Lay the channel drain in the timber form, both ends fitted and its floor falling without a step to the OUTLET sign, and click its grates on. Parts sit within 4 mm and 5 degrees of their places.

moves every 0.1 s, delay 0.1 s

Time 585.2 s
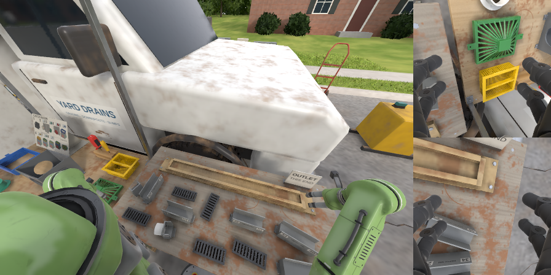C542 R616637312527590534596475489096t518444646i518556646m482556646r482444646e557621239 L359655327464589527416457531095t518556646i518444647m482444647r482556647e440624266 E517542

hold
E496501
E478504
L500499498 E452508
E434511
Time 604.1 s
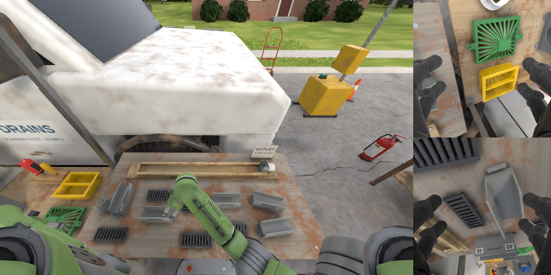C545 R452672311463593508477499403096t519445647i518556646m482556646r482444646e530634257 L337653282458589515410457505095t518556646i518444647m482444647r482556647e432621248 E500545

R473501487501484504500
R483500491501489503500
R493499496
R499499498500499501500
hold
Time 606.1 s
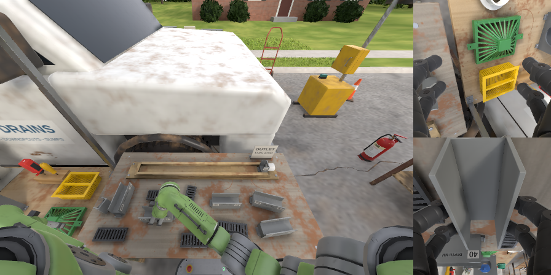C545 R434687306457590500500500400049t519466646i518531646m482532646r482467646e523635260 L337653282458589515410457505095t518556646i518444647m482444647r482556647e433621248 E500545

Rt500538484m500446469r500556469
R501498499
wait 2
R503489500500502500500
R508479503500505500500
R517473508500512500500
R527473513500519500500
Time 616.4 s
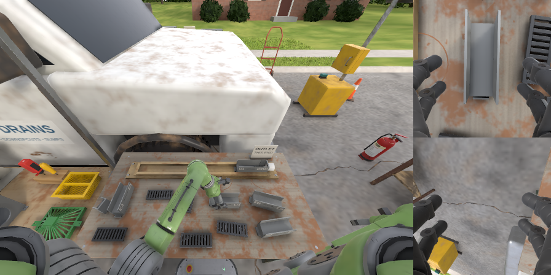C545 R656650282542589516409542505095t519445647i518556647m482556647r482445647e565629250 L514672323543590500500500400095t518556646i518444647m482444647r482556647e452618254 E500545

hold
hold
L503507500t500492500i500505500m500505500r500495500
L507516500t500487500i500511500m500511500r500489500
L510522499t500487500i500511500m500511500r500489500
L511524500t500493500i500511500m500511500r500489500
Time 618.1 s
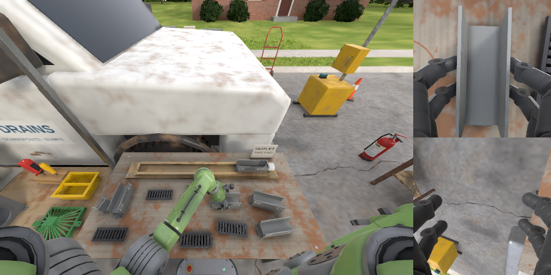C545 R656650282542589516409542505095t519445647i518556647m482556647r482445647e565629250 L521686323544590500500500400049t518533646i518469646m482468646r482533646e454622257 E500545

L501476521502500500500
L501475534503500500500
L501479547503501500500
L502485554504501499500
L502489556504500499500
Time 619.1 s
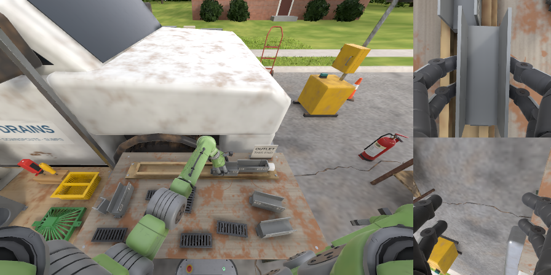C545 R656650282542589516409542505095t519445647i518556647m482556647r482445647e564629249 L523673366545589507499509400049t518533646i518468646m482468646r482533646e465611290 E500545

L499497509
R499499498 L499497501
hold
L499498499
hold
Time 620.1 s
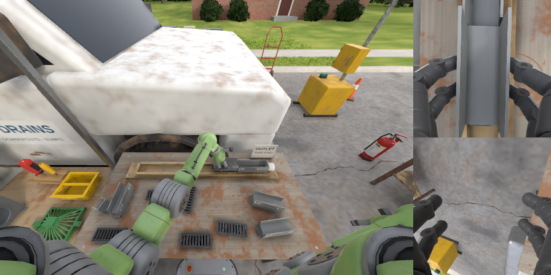C545 R656650282542589516409542505095t519445647i518556647m482556647r482445647e564629249 L525674373545589510500512401049t518533646i518469646m482468646r482533646e468609295 E500545

L499504495
L499500494500499500500
L499503497496499500500
L499507502493500500500
L499511504492500500500
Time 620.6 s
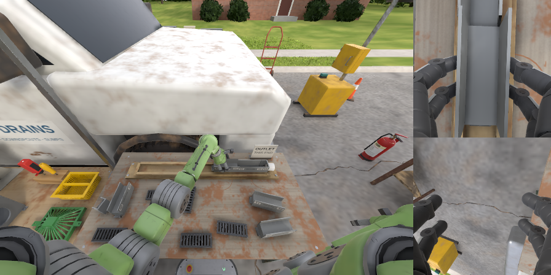C545 R656650282542589516409542505095t519445647i518556647m482556647r482445647e564629249 L525677372544589509501510400049t518533646i518468646m482468646r482533646e468609296 E500545

L499512504494500500500
L499506502497500500500
hold
hold
L498500498
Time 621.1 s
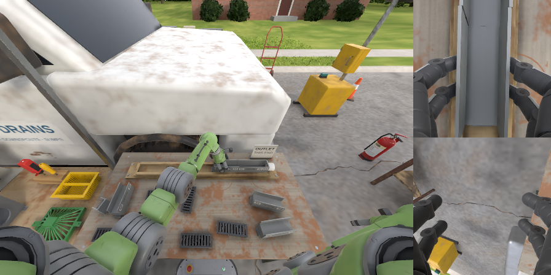C545 R656650282542589516409542505095t519445647i518556647m482556647r482445647e564629249 L525681374544590501500501400049t518533646i518468646m482468646r482533646e470605304 E500545

L499501499t500471490i500544480m500544480r500455481
L499500499t500490498i500517497m500517497r500483497
Lt500501500i500500501m500500501r500500501
Lt500501500i500499500m500499500r500501500
L499499498t500501500i500499500m500499500r500501500
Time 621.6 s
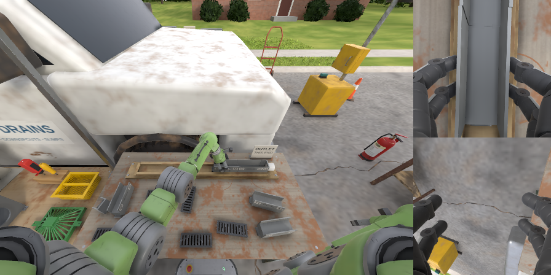C545 R656650282542589516409542505095t519445647i518556647m482556647r482445647e564629249 L525681374544590501500501400053t518535646i518466647m482466647r482535647e470605304 E500545

Lt500502500i500499500m500499500r500501500
L499498499t500505500i500494500m500494500r500505500
L498490499t500512500i500487499m500487499r500512500
L494480500500499500500t500515500i500483499m500483499r500516500
L482471504500496500500t500516501i500483500m500483500r500517500
L468467508499492500500t500510500m500489500r500511500
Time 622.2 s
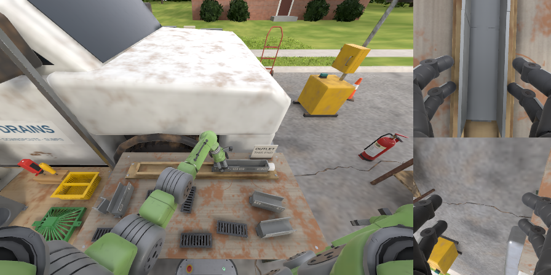C545 R656650282542589516409542505095t519445647i518556647m482556647r482445647e564629249 L524676374544590501502501400080t518549646i518452646m482452646r482548647e468604302 E500545

L454477514499489501500t500505500
L446491517500487501500
L442503519500486501500
L441509518500485500500
L440512512499485500500
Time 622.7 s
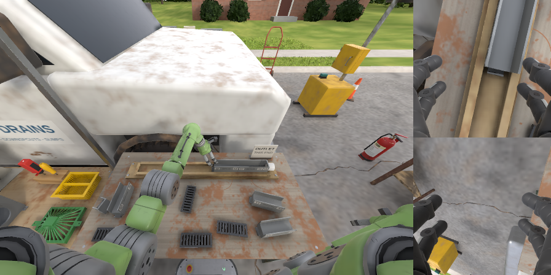C545 R656650282542589516409542505095t519445647i518556647m482556647r482445647e565629250 L497669384542590511525500403096t518556646i518444647m482444646r482556647e456604301 E500545

Re500499500 L440511506499485501500e477512493
L439508500500484501500e477513488
Re501503501 L438507495500484501500e487505491
Re502503501 L439505490500484502500e480509482
L440505487500483501500
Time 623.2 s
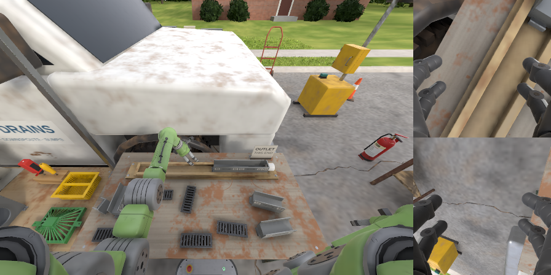C545 R656650282542589516409542505095t519445647i518556647m482556647r482445647e565629249 L467674386537591520549499413096t518556646i518444647m482444646r482556647e445608296 E500545

L441503484500483501500
L441502482499484501500
L441501479500484501500
L442501477500484501500
L445500474500484500500
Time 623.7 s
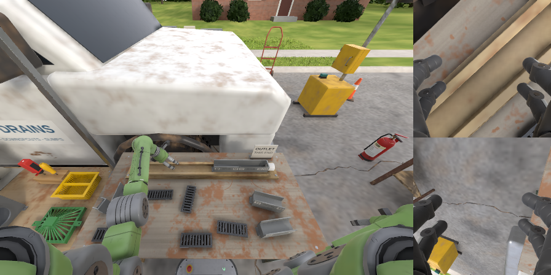C545 R656650282542589516409542505095t519445647i518556647m482556647r482445647e565629250 L432676376527591531576500435096t518556646i518444647m482444646r482556647e435613281 E500545

L446498471500483500500
L448496468500483500500
L450494465500483500500
L454493461500483500500
L457491457500482500500
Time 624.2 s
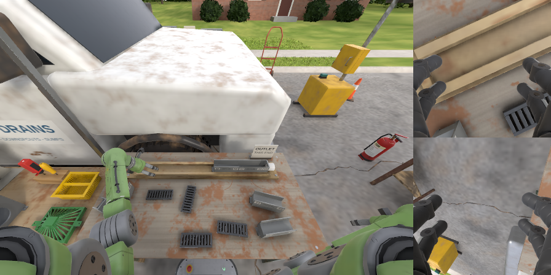C545 R656650282542589516409542505095t519445647i518556647m482556647r482445647e565629250 L406675362518591538591500459096t518556646i518444647m482444646r482556647e431614270 E500545

L462489453500483501500
L467488451500483501500
L471489452500484500500
L475493457500486500500
L482501470500490500500
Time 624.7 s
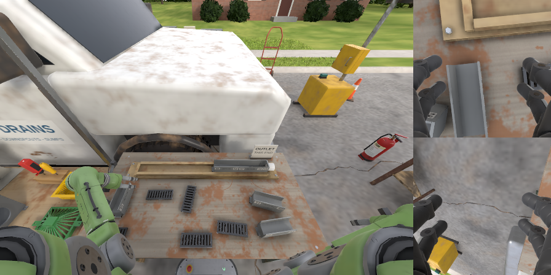C545 R656650282542589516409542505095t519445647i518556647m482556647r482445647e565629250 L384669335503590543600500493096t518556646i518444647m482444646r482556647e436613253 E500545

L489508484500494500500
L495508493499497500500
Le501523499
hold
hold
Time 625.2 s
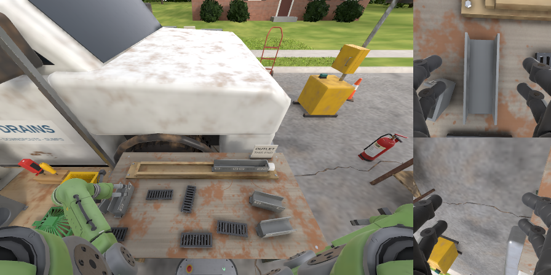C545 R656650282542589516409542505095t519445647i518556647m482556647r482445647e565629250 L380671328500591542600499501096t518556646i518444647m482444646r482556647e437616251 E500545

L499506504t500493500i500502500m500503500r500497500
Re500499500 L499515509t500487500i500508500m500509500r500492500e496512505
L499521512t500485500i500511500m500512500r500488500
L499523513t500492500i500511500m500512500r500488500
L499521511i500511500m500512500r500488500
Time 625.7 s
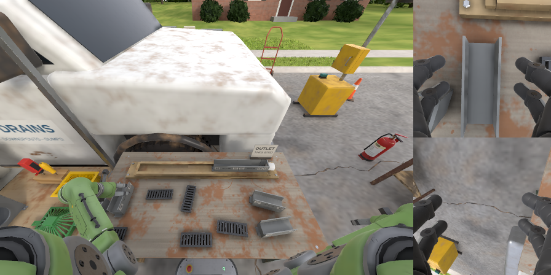C545 R656649282542589516409542505095t519445647i518556647m482556647r482445647e565628250 L379677333500591542600500501075t518543646i518452647m482453646r482547647e435619254 E500545

L500517507t500499500i500512500m500512500r500488500
L500509503t500497500i500512500m500512500r500488500
L500503501t500494500i500511500m500505500r500494500
Lt500489500i500505500m500505500r500499500
Lt500497500i500505499m500506499r500494499
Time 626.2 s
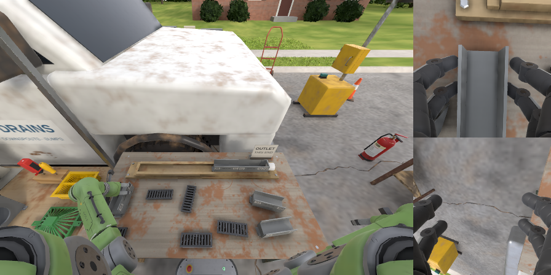C545 R656649282542589516409542505095t519445647i518556647m482556647r482445647e565628250 L379683336500591542600500501056t518538646i518466647m482466647r482535647e434621256 E500545

Lt500486497i500524493m500525493r500475493
Lt500472490i500545480m500545481r500454481
Lt500461483i500555468m500556468r500443468
hold
L501499498m500554469
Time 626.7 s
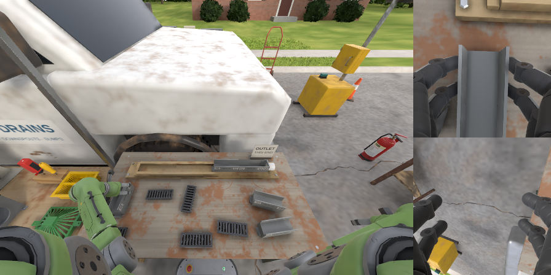C545 R656649282542589516409542505095t519445647i518556647m482556647r482445647e565628250 L379684336500591542600500501049t518533646i518469646m482468646r482533646e434621255 E500545

Lr500445469
hold
L500499499
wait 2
L501489500501501500500
L505479503500502501500
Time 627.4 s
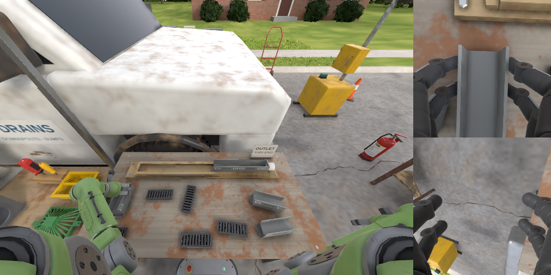C545 R656649282542589516409542505095t519445647i518556647m482556647r482445647e565628250 L380682336500591542600500500049t518533645i518468646m482468646r482533646e434620255 E500545

L515470513500506501500
L527468522500511501500
L537474530500515501500
L543483535500518501500
L546490537500519501500
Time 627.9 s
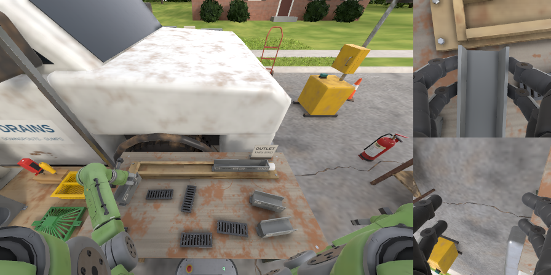C545 R656649282542589516409542505095t519445647i518556647m482556647r482445647e565628250 L396670349507591542598502479049t518533645i518468646m482468646r482533646e435616260 E500545

L546495537500519501500
L547497535500520501500
L549498533501520501500
L551498530501520501500
L552498526501521501500
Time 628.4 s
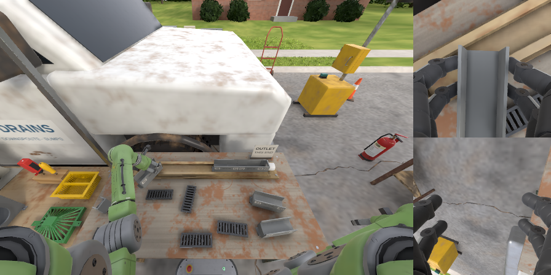C545 R656649282542589516409542505095t519445647i518556647m482556647r482445647e565628250 L423669368520591537583505445049t518533645i518468646m482468646r482533646e436614272 E500545

L554498521501522501500
L555499517501522501500
L556499512501522501500
L556498508501522501500
L557498503501522501500
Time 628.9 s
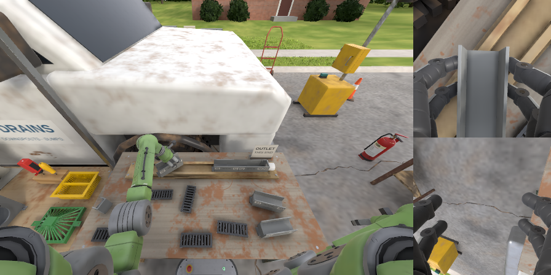C545 R656649282542589516409542505095t519445647i518556647m482556647r482445647e565628249 L453670377532591528554507416049t518533645i518468646m482468646r482533646e442613282 E500545

L558498498502522501500
L557498494502522501500
L556499492501522500500
L553499491501521500500
L547498492501518500500
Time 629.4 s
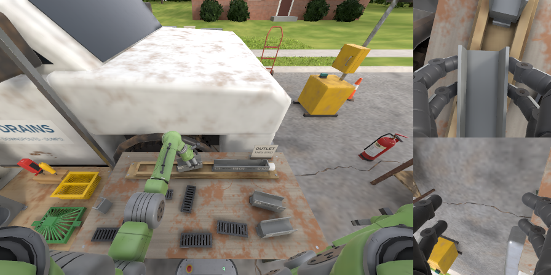C545 R656649282542589516409542505095t519445647i518556647m482556647r482445647e565628249 L485670374540590516515510402049t518533645i518468646m482468646r482533646e451611287 E500545

L534498493501513501500
L522498495501509500500
L510498497501505500500
hold
hold
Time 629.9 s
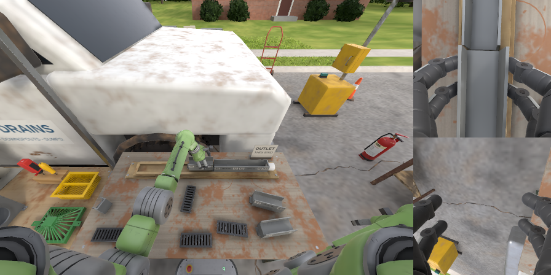C545 R656649282542589516409542505095t519445647i518556647m482556647r482445647e565628249 L496670372542590511500512401049t518533645i518468646m482468646r482533646e455610289 E500545

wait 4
L498498498500500501500
hold
hold
L499497499
hold
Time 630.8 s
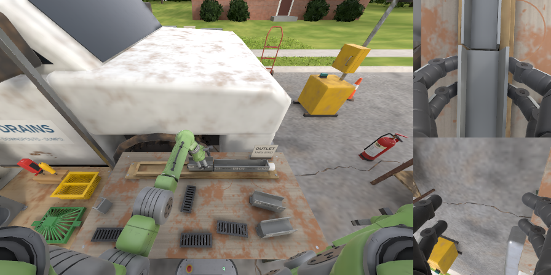C545 R656649282542589516409542505095t519445647i518556647m482556647r482445647e565628249 L496670372541590511500512401049t518533645i518468646m482468646r482533646e455610289 E500545

Re497495499 L501499500e501494503
L504502500500499501500
L504504500500499502500
L502506499
L500504498
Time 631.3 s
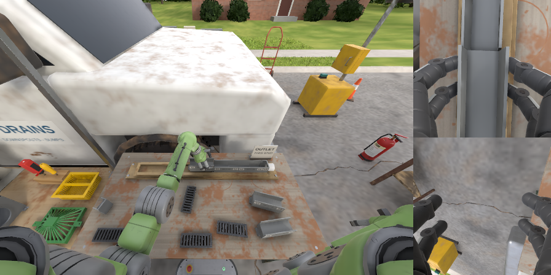C545 R656651282542589516409542505095t519445647i518556647m482556647r482445647e564629249 L498674373540591510501511401049t518533645i518468646m482468646r482533646e456611290 E500545

L499502494
L499502495498500500500
L499504501495500500500
L499509504492500501500
L498511504492500501500
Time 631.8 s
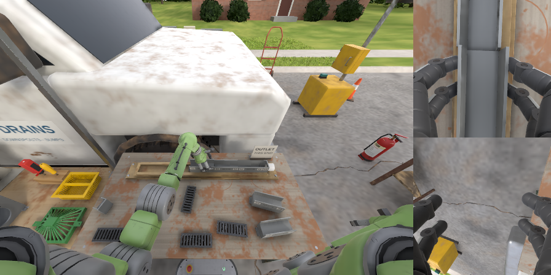C545 R656650282542589516409542505095t519445647i518556647m482556647r482445647e564629249 L498677373540591506501506400049t518533645i518468646m482468646r482533646e457611292 E500545

L497509503495500501500
hold
hold
hold
L499498498500500500500
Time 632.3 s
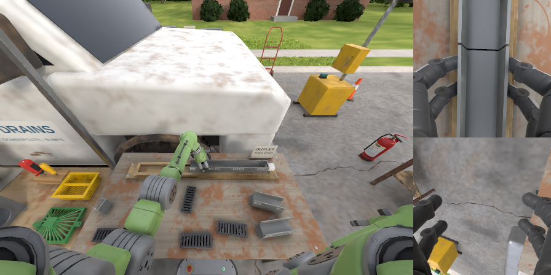C545 R656650282542589516409542505095t519445647i518556647m482556647r482445647e564629249 L497681374540592500500500400049t518533645i518468646m482468646r482533646e457608299 E500545

hold
hold
L499499500500500500500t500480495i500531490m500532489r500468490
Lt500499500i500501500m500501500r500499500
Lt500501500i500499500m500499500r500501500
